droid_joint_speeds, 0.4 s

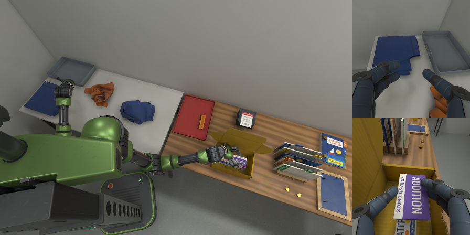R joints 93 12 95 24 -54 80, 32 -862 121, -40 -72 -57, -91 39 15, 44, tips 0 -32 145, 12 25 145, -12 35 147. L joints -11 20 101 -16 -60 130, 721 219 237, 53 63 -58, 77 -64 0, 40, tips 0 29 145, 12 -28 147, -12 -28 147. Torso joints 595. Base. Camera -215 -432 1228, 48 -8 -87, -17 -98 -1

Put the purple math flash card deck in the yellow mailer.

[0.00, 0.05, -0.06, -0.01, 0.01, 0.02, 0.76, 0.000, 0.000, 0.000, 0.000, 0.000, 0.000, 0.000, 0.000, 0.000, 0.00, 0.00, 0.00, 0.00, 0.00, 0.00, 0.68, 0.000, 0.000, 0.000, 0.000, 0.000, 0.000, 0.000, 0.000, 0.000, 0.000, 0.000, 0.000, 0.000]
